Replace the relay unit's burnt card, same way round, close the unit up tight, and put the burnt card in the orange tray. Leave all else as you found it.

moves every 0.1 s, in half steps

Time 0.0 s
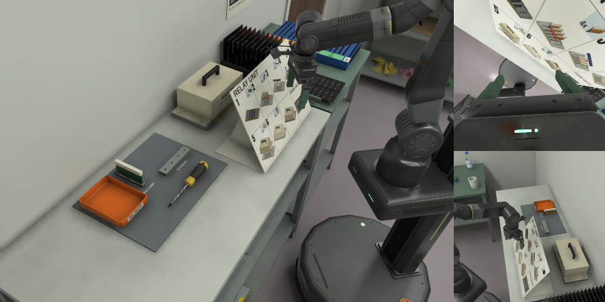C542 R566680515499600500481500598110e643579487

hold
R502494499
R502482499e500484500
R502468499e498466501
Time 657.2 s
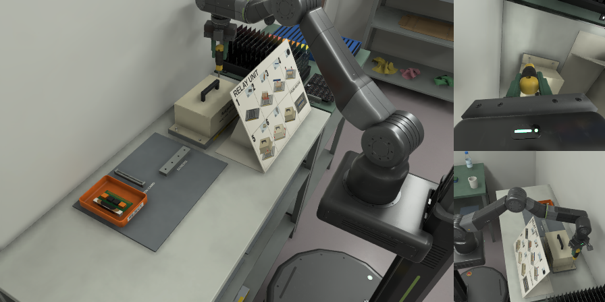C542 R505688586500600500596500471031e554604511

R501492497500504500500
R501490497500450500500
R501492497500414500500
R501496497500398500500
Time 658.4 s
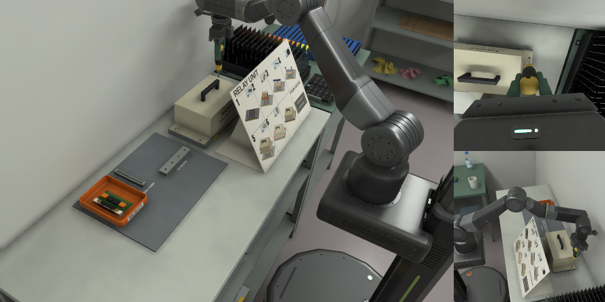C542 R505687585500600500533500594031e554603511

R501504497500500500500
R501502497
R501502497
hold
hold
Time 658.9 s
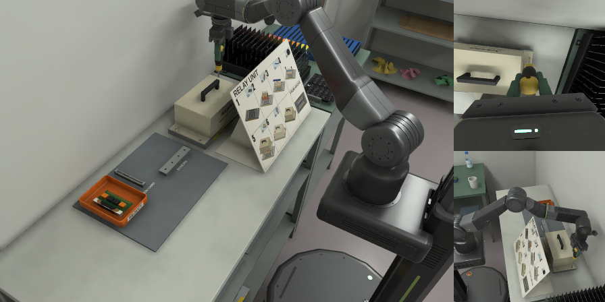C542 R505688585500600500533500594031e554604511

R501502497500540500500
R501502497500578500500
R501502497500594500500
R501502497500596500500
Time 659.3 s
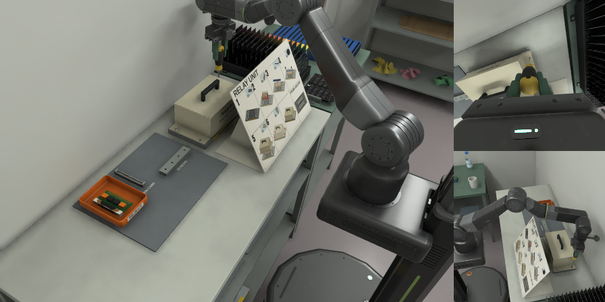C542 R505688585500600500577500564031e554604511

R501502497500598500500
R501502497500598500500
R501502497500598500500
R501502497500598500500
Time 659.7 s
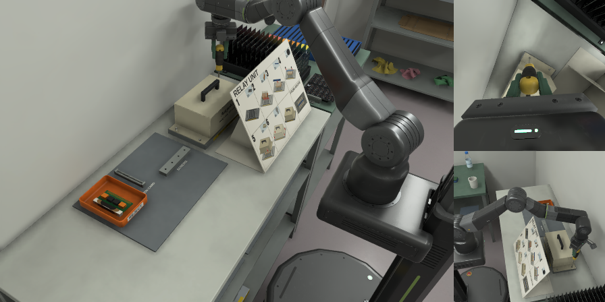C542 R505688586500600500600500499031e554604511

R502502499500598500500
R502502499500598500500
R501502497500598500500
R501502497502594499500
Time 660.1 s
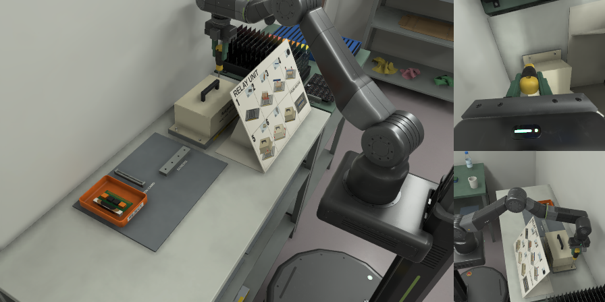C542 R505688586500600500576500435031e554604511

R501502497502562499500
R501502497500526500500
hold
hold
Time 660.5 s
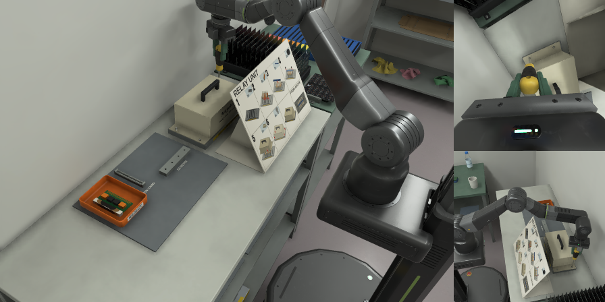C542 R505688586500600500565500424031e554604511

R501502497500496500500
R501500497500488500500
R501494497500490500500
R501484497
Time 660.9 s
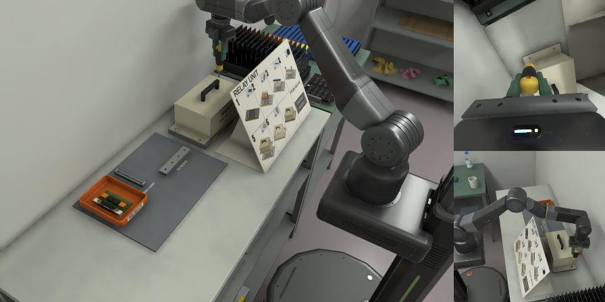C542 R505687586500600500569500428031e554604511

R501470497
R501462497
R501452497
R501440497
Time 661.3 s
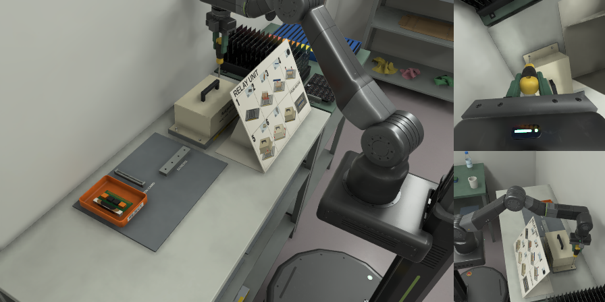C542 R505681586500600500569500428031e555602510

R501418497500498500500
R500406494500492500500
R490418478500466500500
R478444459500438500500
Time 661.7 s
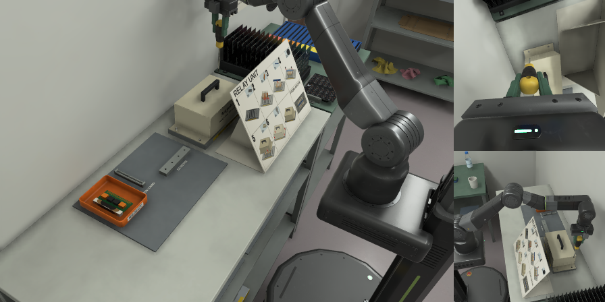C542 R503662583500600500581500441031e556598508

R469472445500416500500
R465490438500402500500
R464498437500398500500
R466498436498396501500
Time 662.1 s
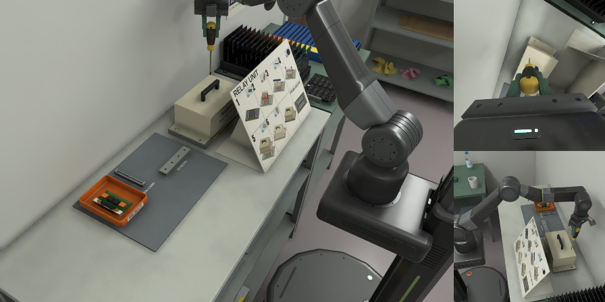C542 R496660570500600500600500509031e554593500

R466498436498396501500
R466498436500396500500
R466498436500398500500
R466498438498398501500
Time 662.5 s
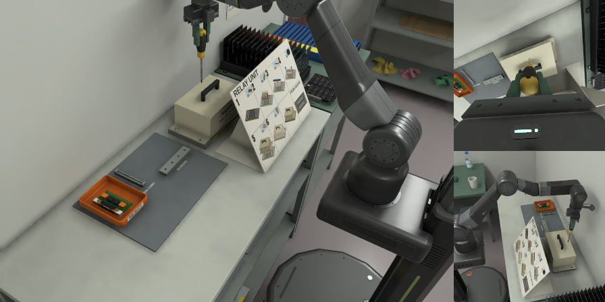C542 R489660559501600500572500569031e552589492

R465498438498396501500
R464496437501396502500
R466496436501396502500
R468498437500396500500
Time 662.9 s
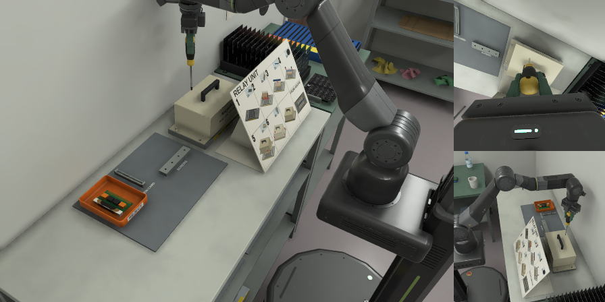C542 R480660544500600500493500600031e550587485

R466500438500398500500
R465498438498398501500
R465496438498396501500
R467502440500400500500
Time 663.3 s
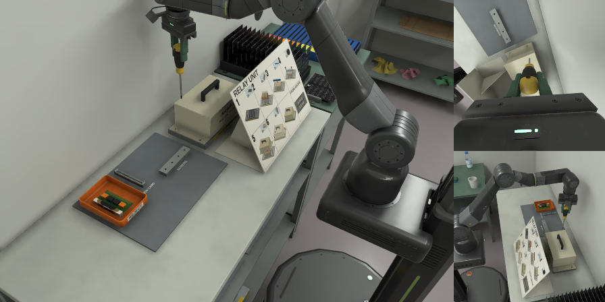C542 R473660532500600500432500574031e547586479

R473520450501420502500
R483544466501442502500
R494570483498470501500
R500580494500490500500
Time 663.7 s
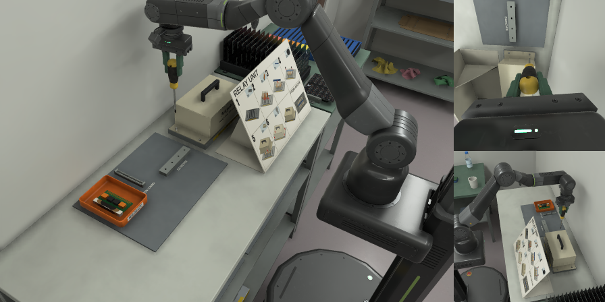C542 R469671524500600500407500537031e544588476

R502568499500498500500
R502542499
R504520499
hold
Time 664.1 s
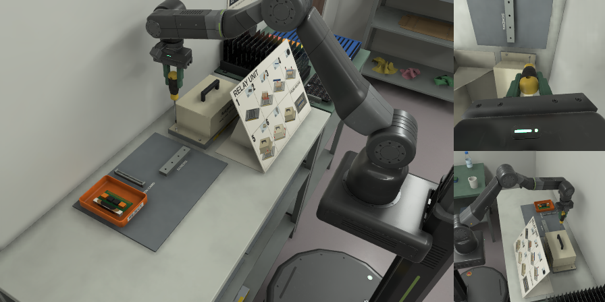C542 R469680524500600500407500536031e542590476

hold
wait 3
R503498501
R503498503
hold
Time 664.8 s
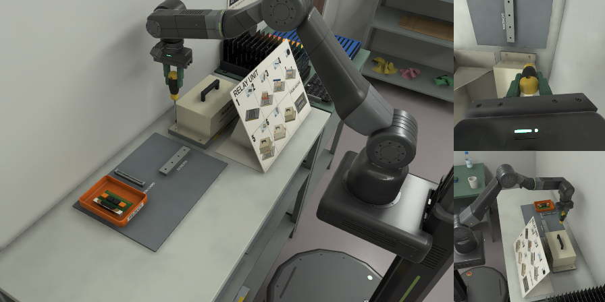C542 R469680525500600500407500536031e542590477

hold
hold
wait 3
R502502499500516500500
R502508499500534500500
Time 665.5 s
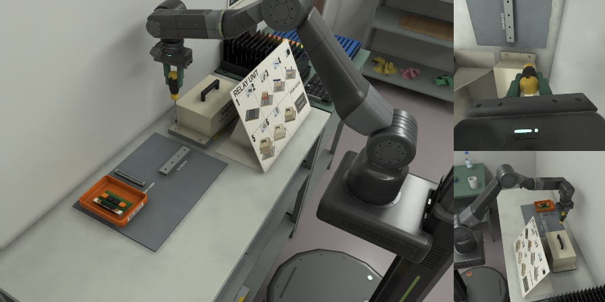C542 R469680525500600500409500540031e542591477

R502514499500550500500
R502516499500556500500
R502514499500546500500
R502512499500530500500
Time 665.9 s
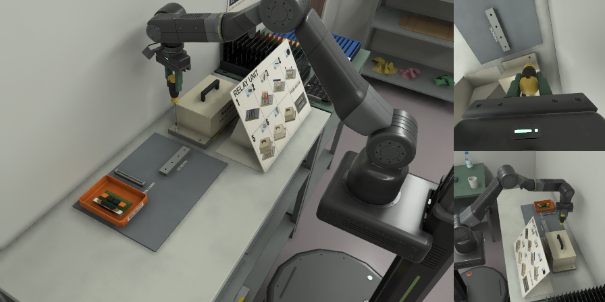C542 R469684525500600500429500570031e541592477

R504510499500514500500
R504512499
R502512499
R502510499
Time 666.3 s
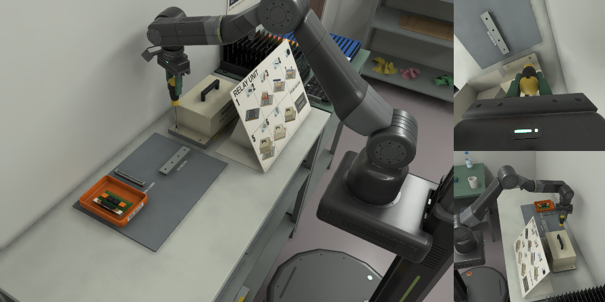C542 R469687525500600500433500575031e540593477

R502506499
hold
hold
R502504499500544500500
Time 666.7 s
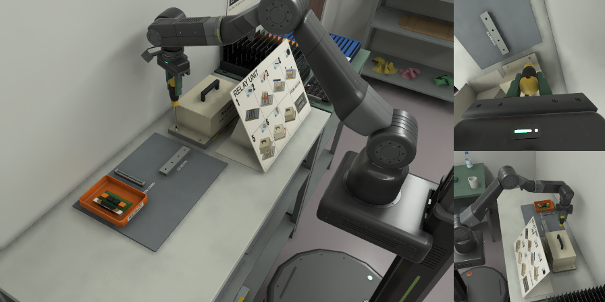C542 R469687525500600500433500575031e540593477

R502504499500588500500
R502504499502606499500
R502504499502606499500
R502504499500606500500
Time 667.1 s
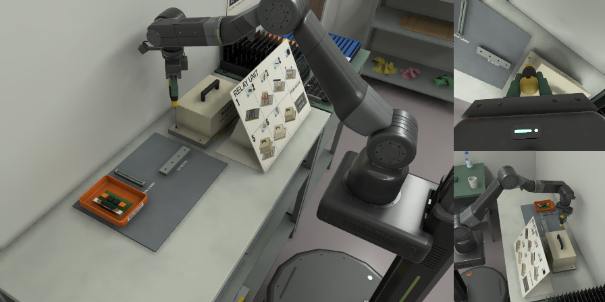C542 R469687525500600500498500600031e540593477

R502502499500608500500
R502504499500608500500
R502504499500606500500
R502504499500606500500
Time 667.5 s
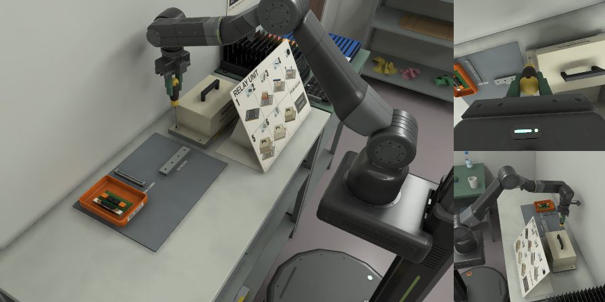C542 R469687525500600500569500572031e540593478

R502502499500608500500
R502502499500608500500
R502502499500608500500
R504502499500606500500
